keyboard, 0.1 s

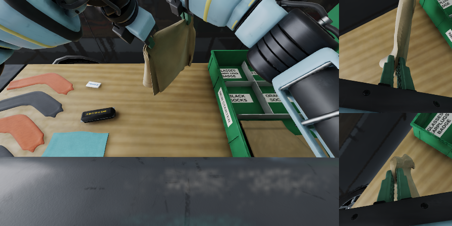R 65 199 542, 24 81 54, 78 17 -61, 7. L -63 197 376, 24 80 55, 77 18 -61, 7. Base. Head 0 58. Camera 517, 0 85 53, 100 0 0

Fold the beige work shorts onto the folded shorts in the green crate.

R> d5 r5 w1 i1 e2 j1 x3 L> a1 r5 w6 i1 e2 j1 x1
